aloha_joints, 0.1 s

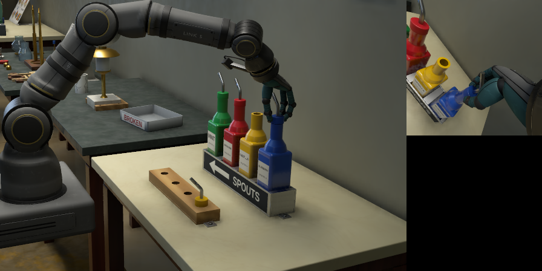R joints 10 30 -18 72 37 52 -50, 595 -149 229, 1 0 -100, 98 18 1, 23, tips 13 22 104, 18 56 105, 3 58 105. Torso joints 482. Base. Camera -135 -1266 576, 42 86 -29, 90 -43 2
[0.179, 0.525, -0.321, 1.251, 0.654, 0.909, -0.876, 0.29, 0.013, 0.022, 0.104, 0.018, 0.056, 0.105, 0.003, 0.058, 0.105, 0.482, 0.000, 0.000, 0.000]

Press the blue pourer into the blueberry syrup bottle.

[0.183, 0.535, -0.313, 1.277, 0.663, 0.884, -0.895, 0.10, 0.014, 0.039, 0.100, 0.017, 0.046, 0.102, 0.004, 0.051, 0.103, 0.482, 0.000, 0.000, 0.000]
